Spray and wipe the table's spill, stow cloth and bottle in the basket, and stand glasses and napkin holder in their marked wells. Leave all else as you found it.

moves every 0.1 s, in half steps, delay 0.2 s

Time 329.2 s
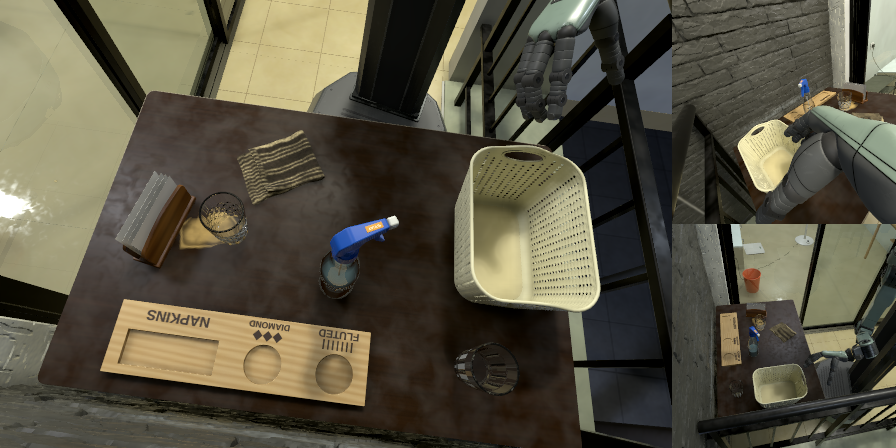C568 R597605346539563433413501451115t519487648i527625649m505626650r484626645e545617451

hold
B501500498
B502500491
B505500481
B508500472
B510500464
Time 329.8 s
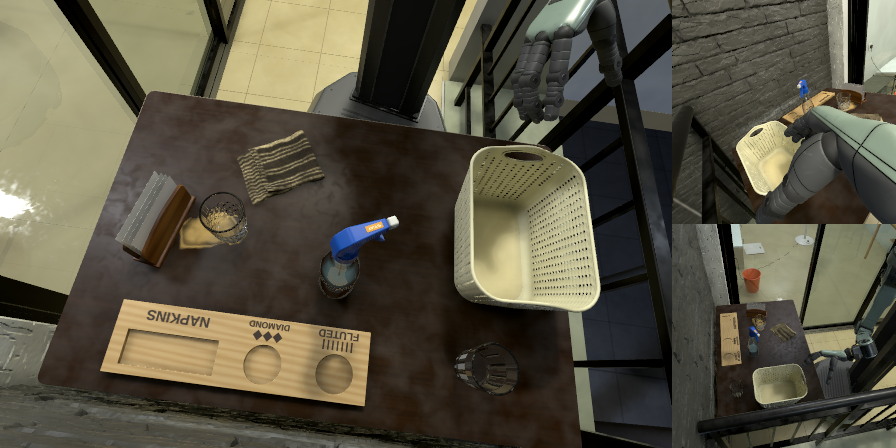C568 R594605344537563432412501453115t519487648i527625649m505626650r484626645e544617450

B511500457
R498500499 B513499450
B515499445
B516499442
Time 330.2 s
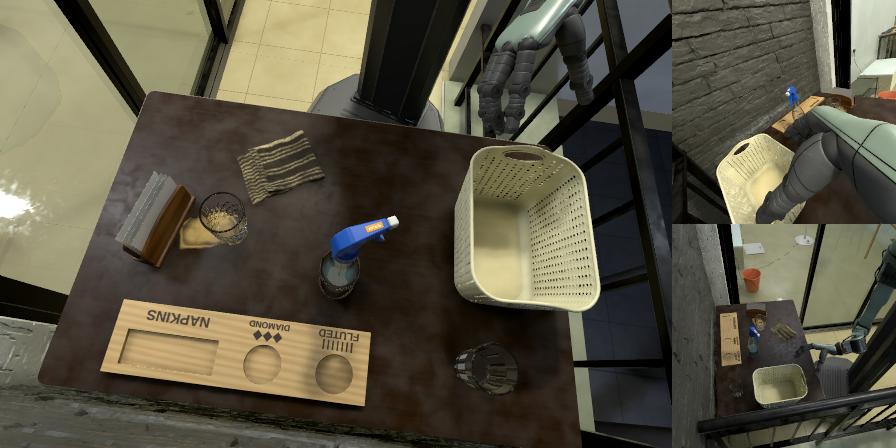C568 R576605336528563427406501465115t519487648i527625649m505626650r484626645e540617447

B517499439
R498500499 B517499436
B517499435
B517499436
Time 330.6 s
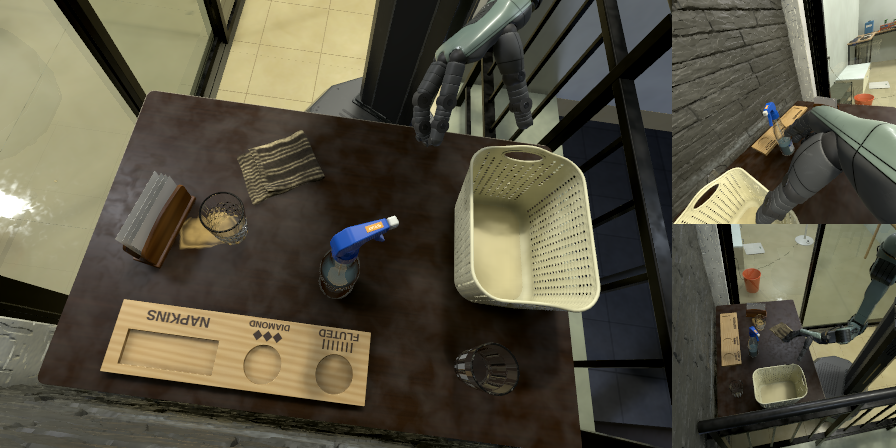C568 R552605328516563424402501480115t519487648i527625649m505626650r484626645e536617445

B517499439
B516499441
B515499446
B513499452
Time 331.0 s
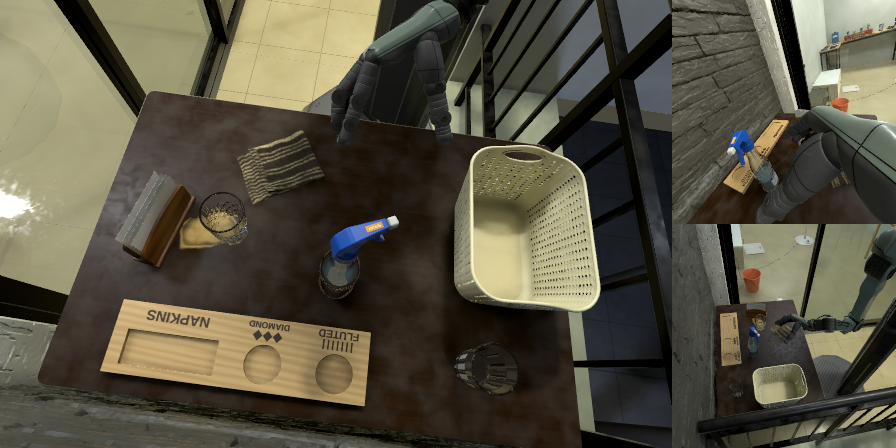C568 R522605325501563422400501500115t519487648i527625649m505626650r484626645e529617443

B511499459
B509499466
R502500501 B507500474
R502500501 B505500483
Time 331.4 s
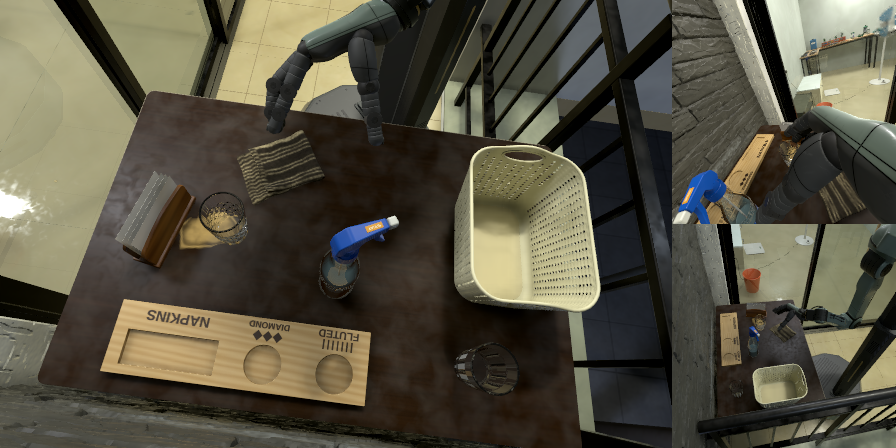C568 R498605327489563423401501515115t519487648i527625649m505626650r484626645e522617442

R504500501 B503500492
hold
hold
hold
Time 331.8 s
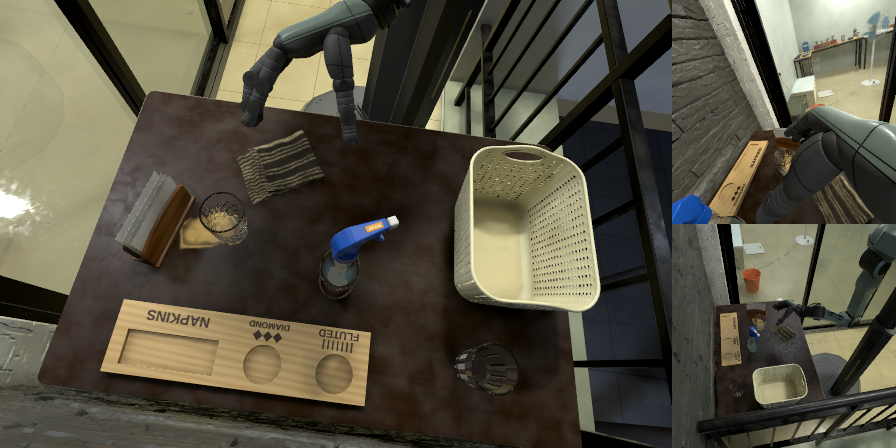C568 R493606328487563423402501518115t519487648i527625649m505626650r484626645e521617442

hold
hold
R500502500
R500512500e500512500
R500526500e500528500
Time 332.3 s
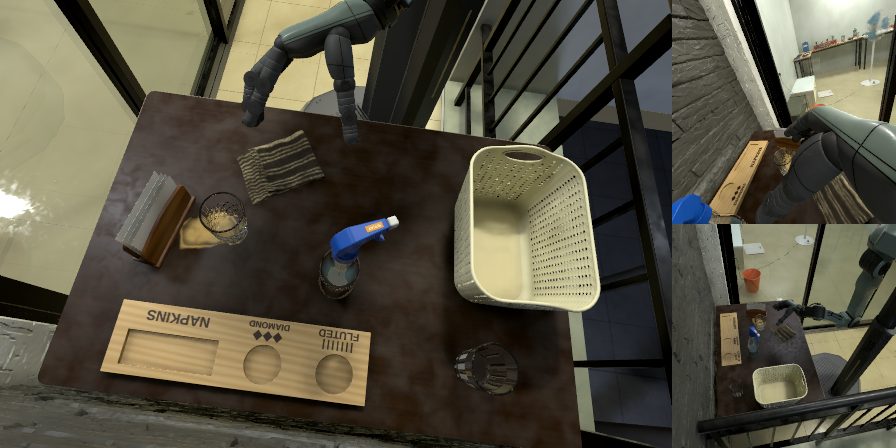C568 R493606328487563423402501518115t519487648i527625649m505626650r484626645e521617442

R500540500e499538502
R500550500e498540506
R500548500e499540504
R500542500e499540502
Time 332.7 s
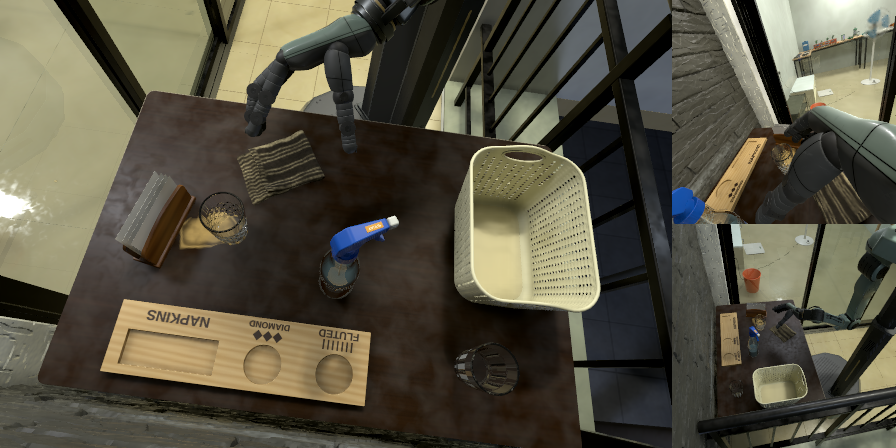C568 R493614328487563423402501518115t519487648i527625649m505626650r484626645e521624443

R500538500e500540500
R500538500e501540498
R500538500e501540498
R500532500e501540496
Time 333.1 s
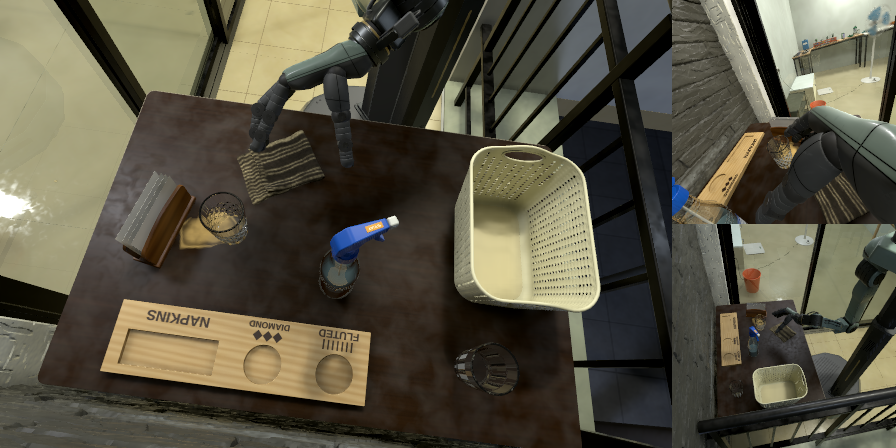C568 R493623328487563423402501518115t519487648i527625649m505626650r484626645e521633443

R500518500e500534492
hold
hold
hold
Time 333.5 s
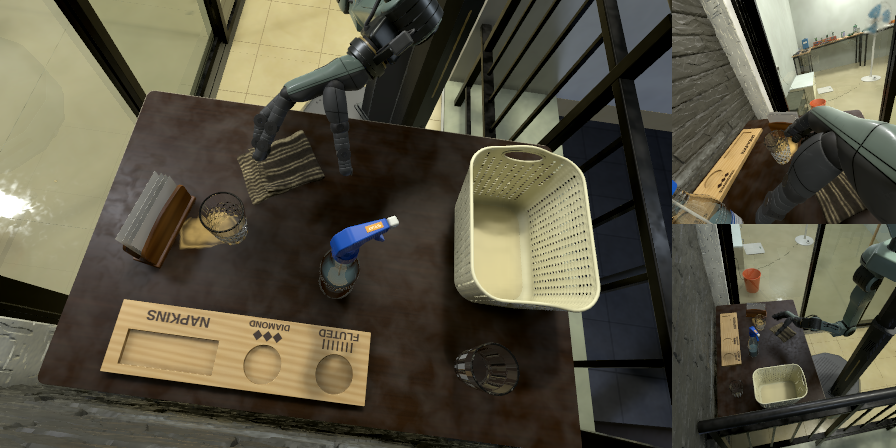C568 R493628328487563423402501518115t519487648i527625649m505626650r484626645e521640442

hold
hold
R477510493507506498500t500503501i500497501m500497500r500497500
R452518485512514495500t500505501i500495501m500493500r500495500
R430522476518520495500m500495500r500495500
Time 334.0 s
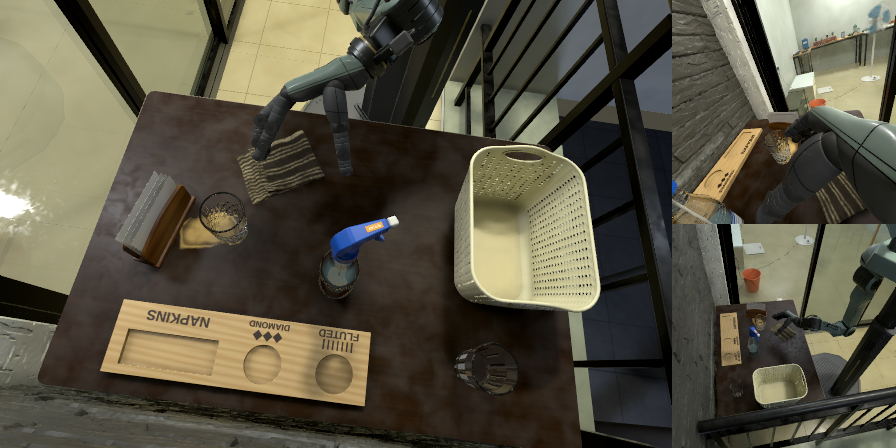C568 R493628328486563424402501519115t519487648i527625649m505626650r484626645e521639440

R419526472523524495500t500505500i500496500m500495500r500495500
R414528473523526493500t500505500i500496500m500496500r500495500
R417528478523524495500t500501500i500501500m500499500r500496500
R438520485518520497500t500509501i500496500m500497500
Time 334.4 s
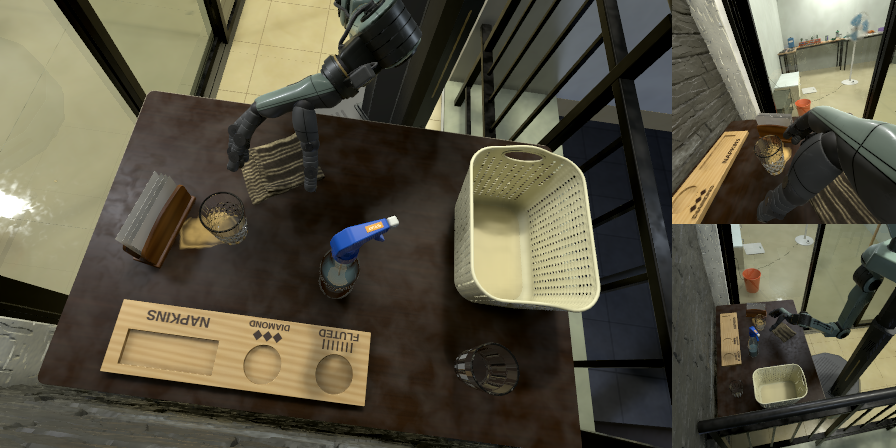C568 R477634323479574436406502534106t520494649i527619650m505619650r484620645e521639423

R463512492513514498500t500501500i500499500m500499500
R484506497t500503500i500499500
R496502499502502501500t500497499i500500499m500499500
hold
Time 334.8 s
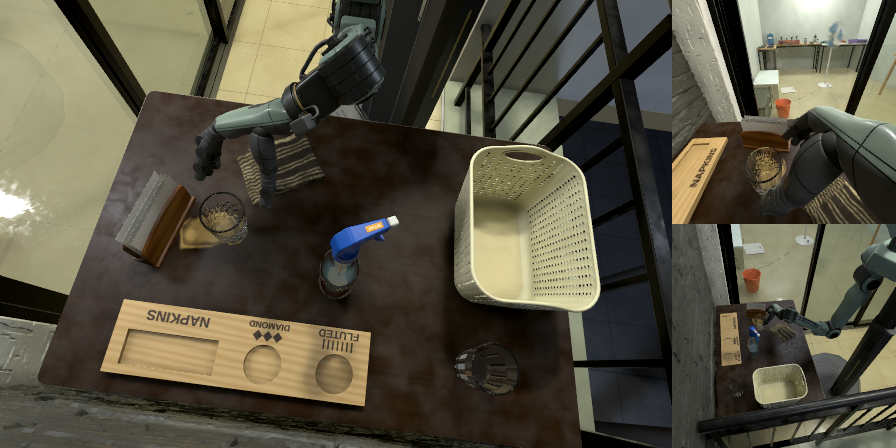C568 R464638321474582449411500546098t520499649i527616650m505616650r484617645e519637413

Ri500499500
R499502497
R495520490
R490538480500502500500t500504500i500498500m500498500r500498500
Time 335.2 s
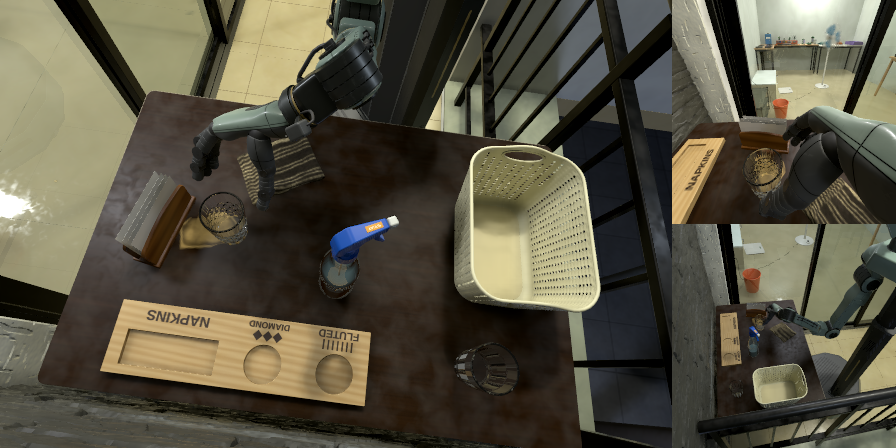C568 R464639321473582449411500546100t520497648i527616650m505616650r484617645e519637413

R486548472t500507500i500495500m500495500r500495500
R484548470t500510500i500492500m500492500r500492500
R487542475t500511500i500490500m500490500r500490500
R491530481t500511500i500489500m500489500r500489500
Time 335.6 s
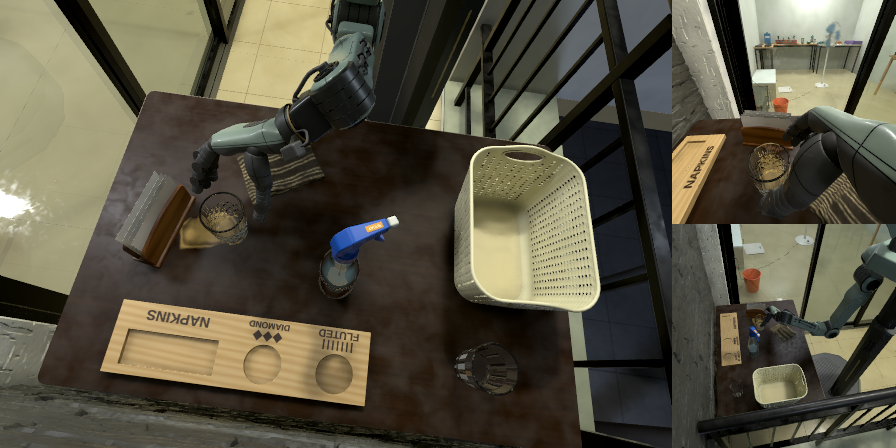C568 R462647316473582450412500547092t520502648i527612650m505612650r484613645e518637411

R495516490t500511500i500489500m500489500r500489500
Rt500511500i500489500m500489500r500489500
Rt499500500i500500499m500499500r500494500
Rt500505500i500498500m500501500r500497500
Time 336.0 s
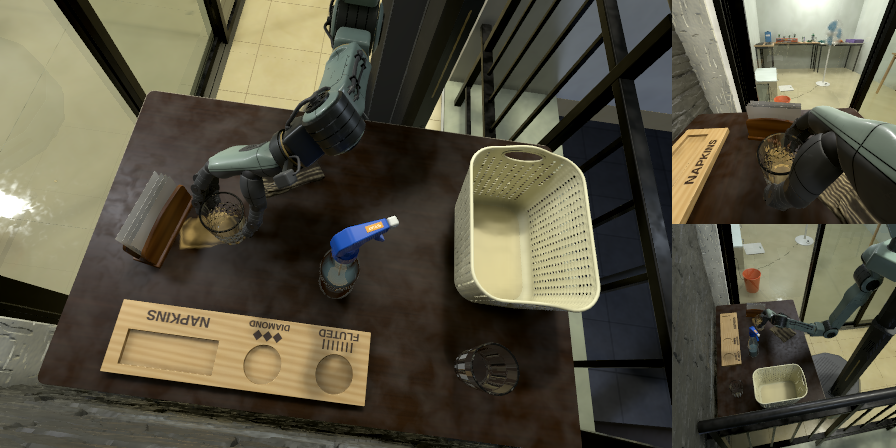C568 R460653312473582450412500547065t520514648i527599650m505599650r484600645e518636410

Rt500512499i500495499m500500499
Rt501515499i500492500m500497499
Rt501513499
Rt501514498i500489499m500494499r500497500
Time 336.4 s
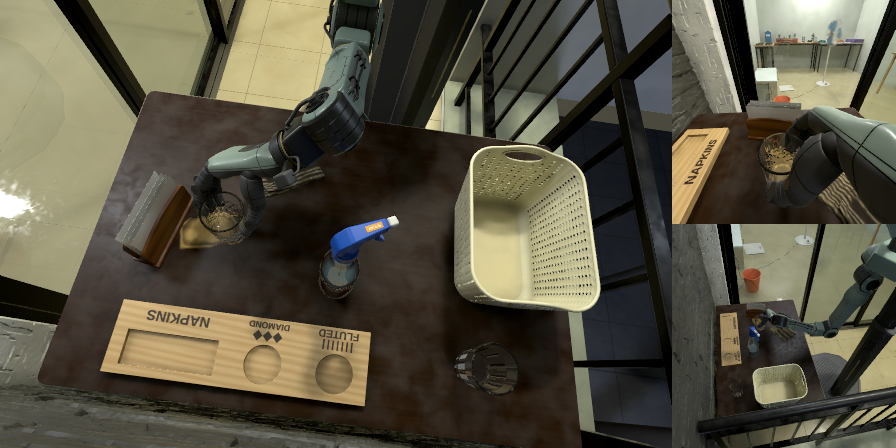C568 R460653312473582449412500547063t519517648i527599650m505599650r484596645e518636410

hold
Rr500497500
R500496500m500494500
R500480500
R504464499
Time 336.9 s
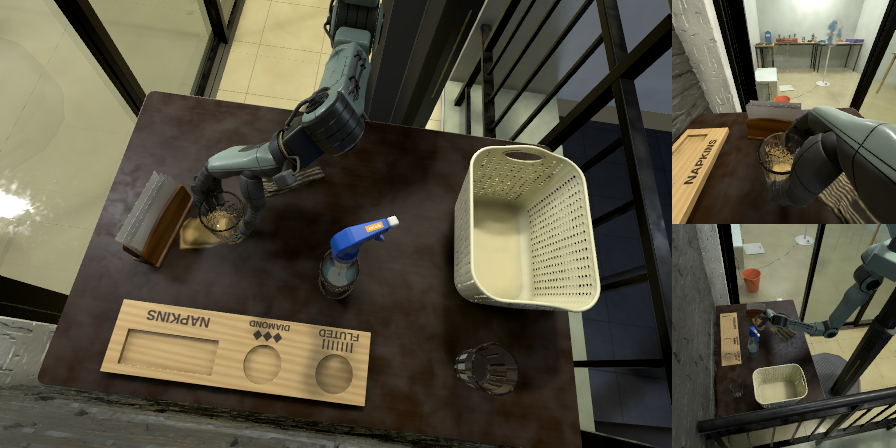C568 R460653312473582449412500547061t520517648i527598650m505598649r484593645e518636410

R525466501500496500500
R551476505500492500500
R573482508500488500500
R587484509500482500500
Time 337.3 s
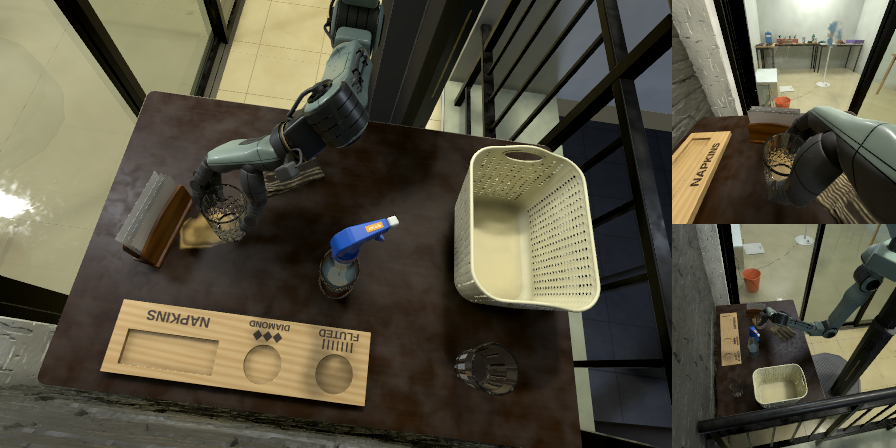C568 R462647312474582449411500546060t519518648i528597650m505597650r484592645e518636409

R593490510500476500500
R593498510500472500500
R587508509500472500500
R581516509501474498500t502514499i499494500
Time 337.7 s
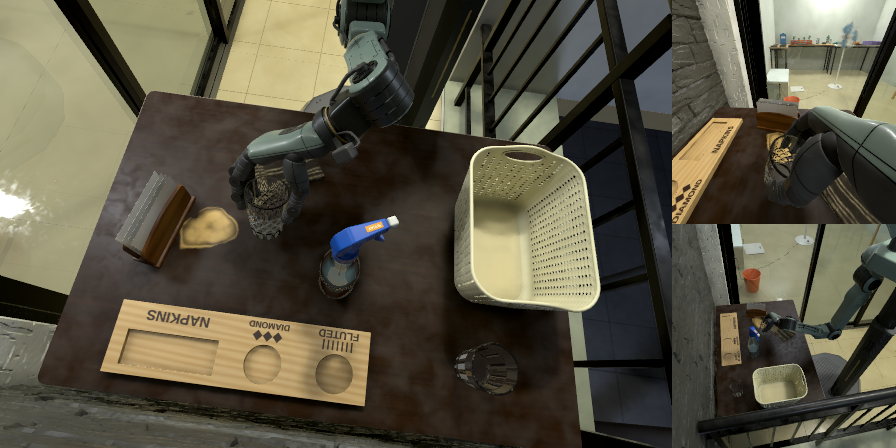C568 R483644314481582446405499532059t519518648i528595649m505598650r484592645e523638418

R565516508499480497500
R545512504499488497500
R523506501501494498500
hold
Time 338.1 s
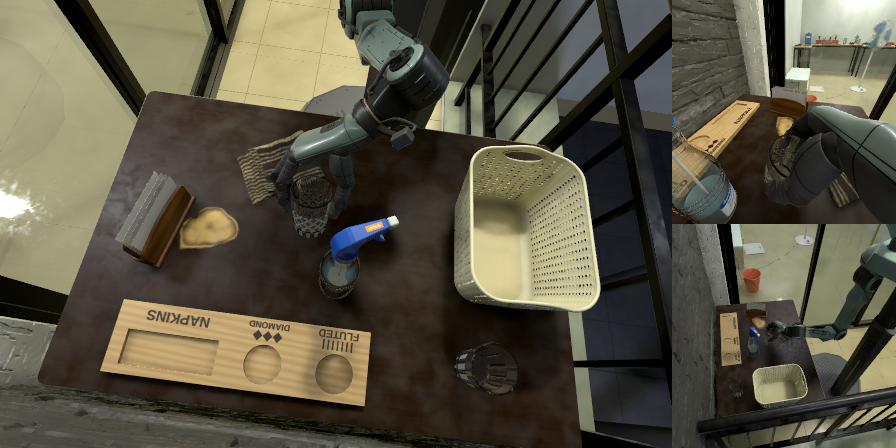C568 R498647316490582443401499517059t520518648i527595650m505598650r484592645e524639424

hold
R499498502
hold
hold
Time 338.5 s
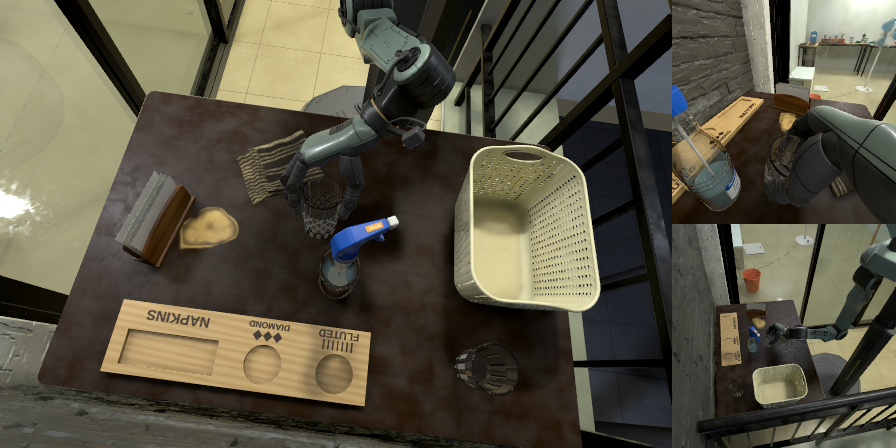C568 R501648316492582443401500514059t520518649i527596650m505598650r484592645e524639425

R501500498506500500500
R499502496515500498500
R499504496517498499500
R501504496517498499500
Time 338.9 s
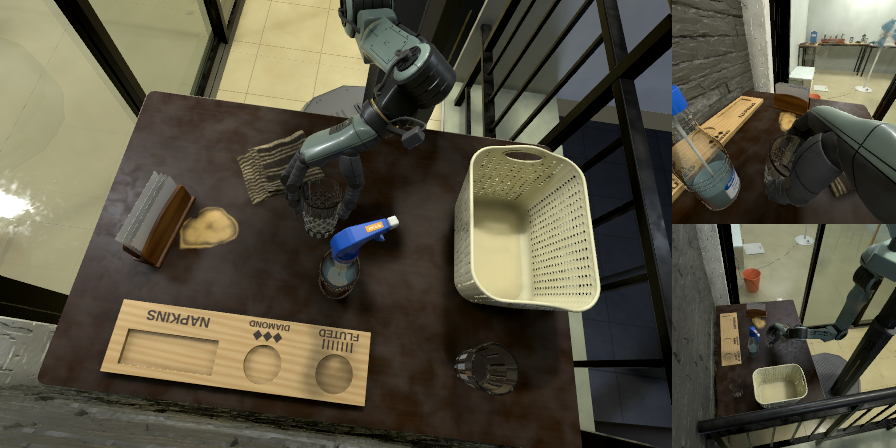C568 R501648316492584446401500514059t520518649i527596650m505598650r484592645e524639422

R501502496518500497500
R499502496520500498500
R499504496519498500500t500513498m501493498
R499504496515498498500
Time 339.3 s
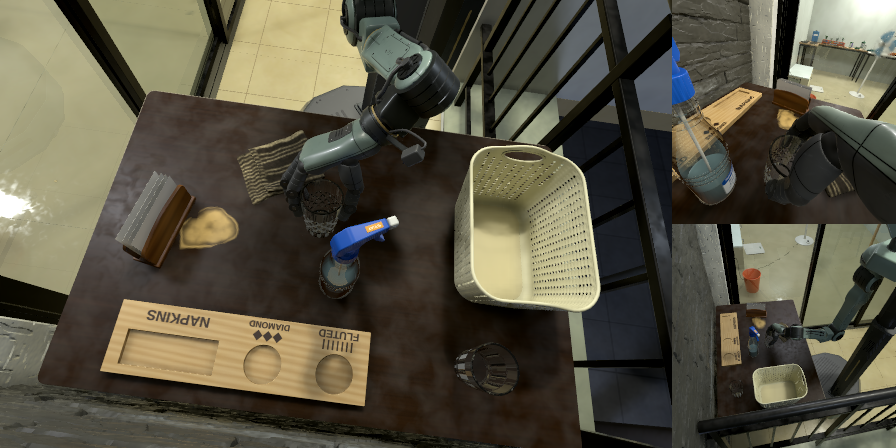C568 R502649315494591458401500513059t520518649i527596650m505598650r484592645e525637415

R499510497509500499500
R500516500504500499500t500510499i500495500m501495499
Rt500503500i500498500m500498500
Rt500499500i500501500m500501500
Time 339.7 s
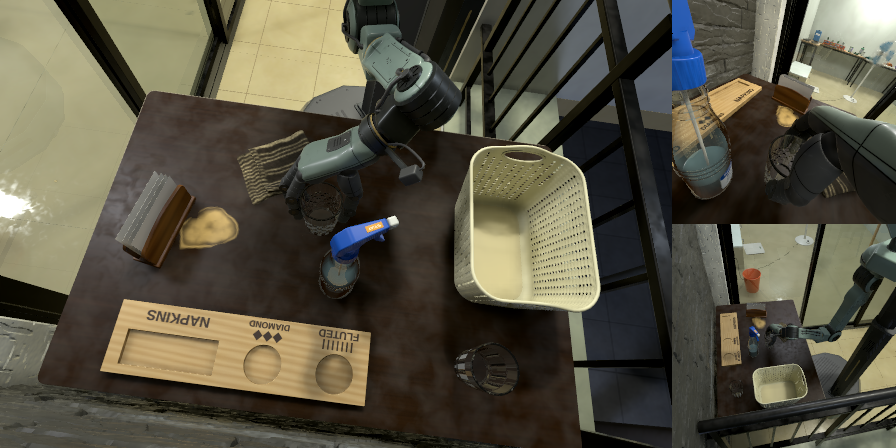C568 R501652315495594467401499512059t520518648i527595650m505598650r484592645e525637411

R500502500r500501500
Ri500501500m500501500r500502500
Rt500499500i500501500m500501500
Rt500497500i500503500m500503500r500504500
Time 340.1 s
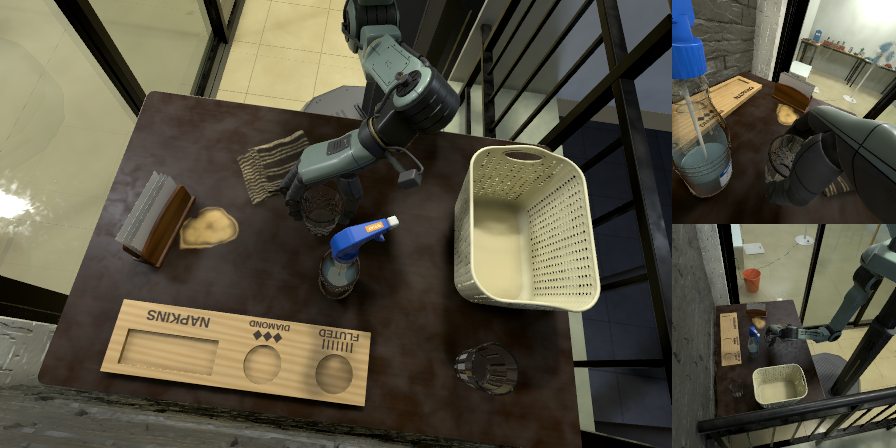C568 R501653315495594467401499512062t520516649i527597650m505599650r484593645e525637411

Rt500492500i500507500m500506500r500509500
Rt500489500i500509500m500509500r500513500
Rt499492500m500506500
Rm500502500
hold
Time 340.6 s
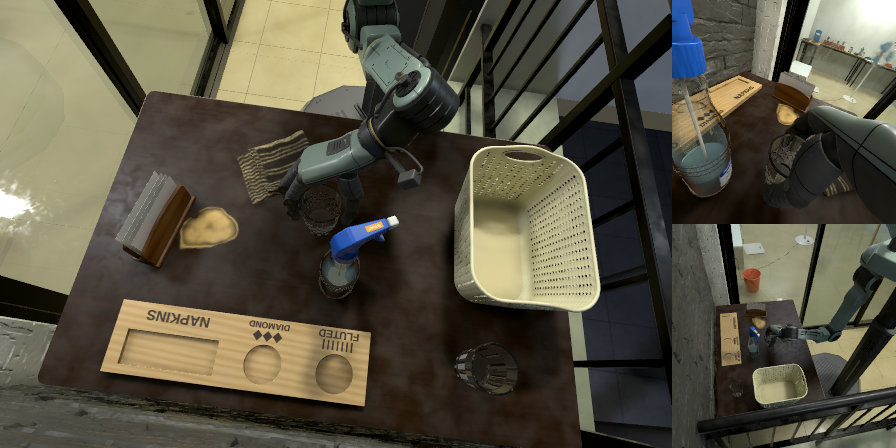C568 R501653315495594467401499512079t520508649i527605650m505607650r484604646e525637411

hold
hold
R501476509
R501452517t500501500i500499500m500498500r500499500
R498446518
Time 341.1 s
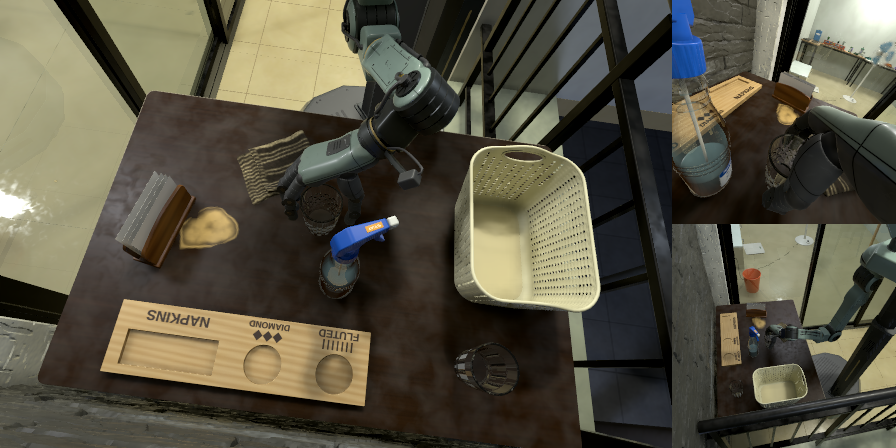C568 R502651316495594467401499512082t519505649i527606650m505607650r484607645e525637411

R489450515499502502500
R463452510
R437452507497500503500
R417456505494500505500
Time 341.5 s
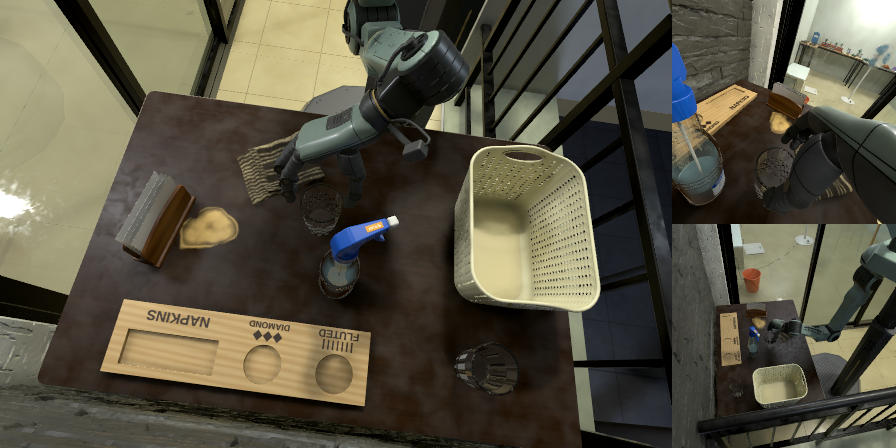C568 R498639319494594467401499513080t519506649i527606650m505606650r484606645e525636408

R404462506494502505500
R398470506
R396478505496506505500
R396488505496508505500
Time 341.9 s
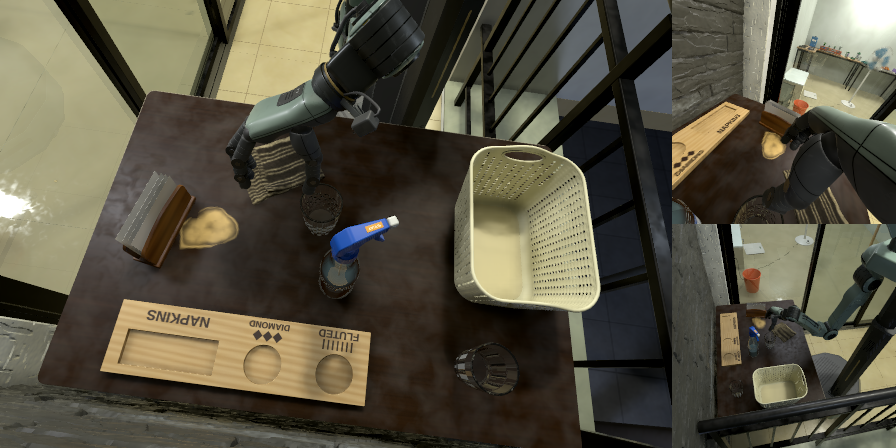C568 R478630320492593464401497513080t519506649i527606650m505606650r484606645e519635406

R394494504497508503500
R392502504497510503500
R394508503499512504500
R399516500499514504500
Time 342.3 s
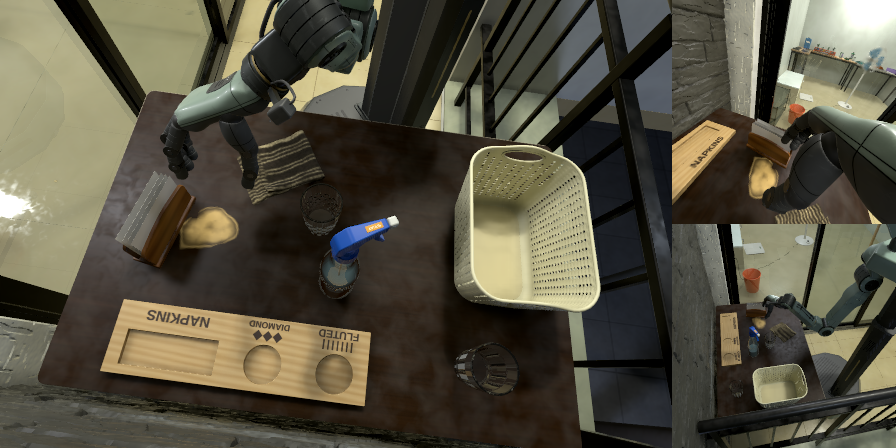C568 R454629321488592462402496519080t519506649i527606650m505606650r484606645e512634404

R406522498499516504500
R430528495499514504500
R456528493499512504500
R481520494
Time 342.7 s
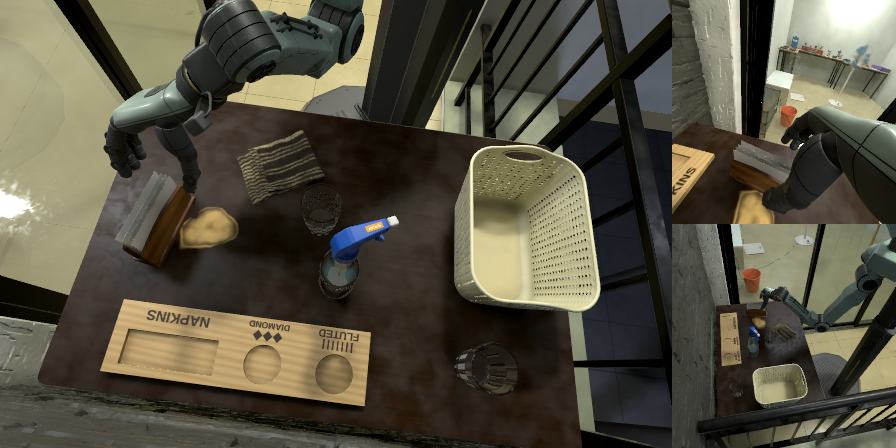C568 R434633321483592463404494529080t519506649i527606650m505606650r484606645e505632401

hold
hold
hold
R496520492
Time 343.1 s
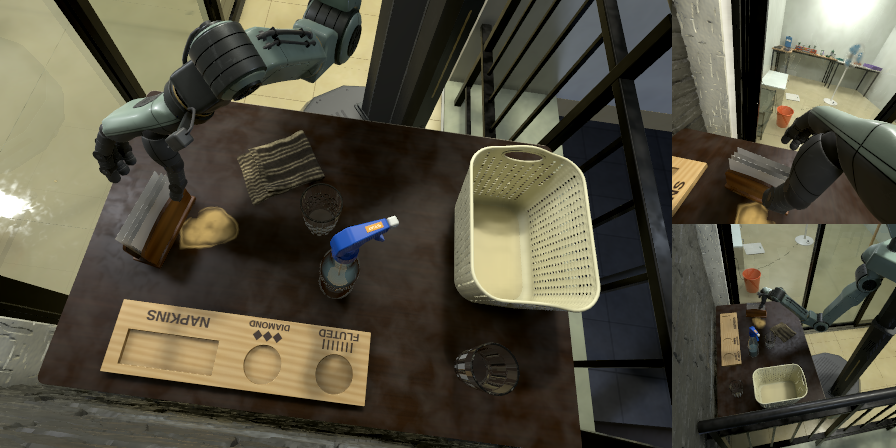C568 R431635320481591464405493532080t519506649i527606650m505606650r484606645e505632401

R495542484
R494554479
R492556479t500502500i500499500m500498500r500498500
R490554480t500506500i500495500m500495500r500495500
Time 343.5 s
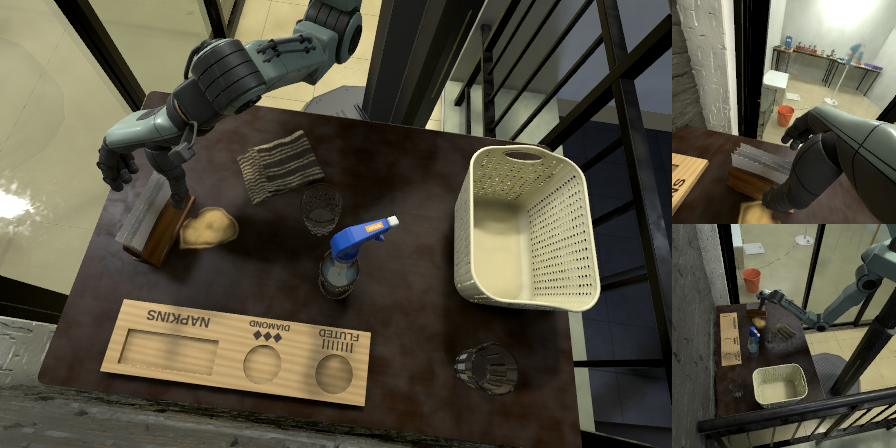C568 R430643317481591464405493532080t519506649i527606650m505606650r484606645e505632401

R491550481t500509500i500492500m500491500r500492500
R493542483t500511500i500490500m500490500r500490500
R493532487t500511500i500489500m500489500r500489500
R495516494t500510500i500489500m500489500r500489500
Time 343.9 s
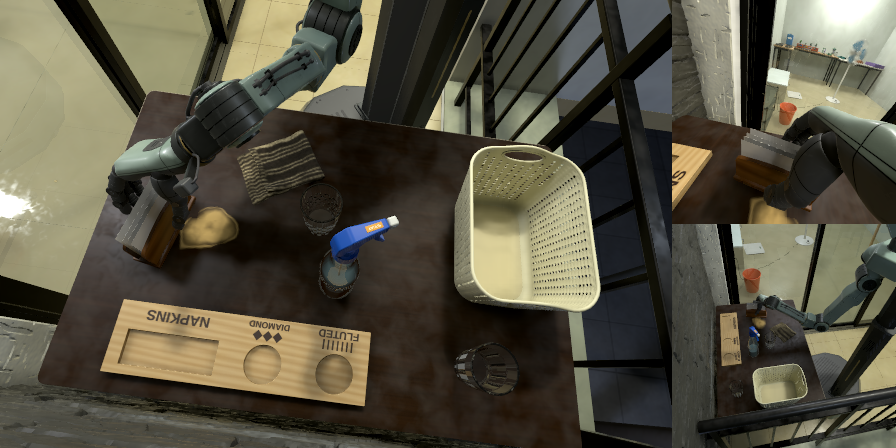C568 R428653313481591464405493532067t520513649i527600650m505599650r484600645e505632401

Rt500509500i500489500m500489500r500489500
R500500500t500509500i500489500m500489500r500489500
Rt500502500i500494500m500494500r500495500
Rt500497500i500498500m500498500r500495500
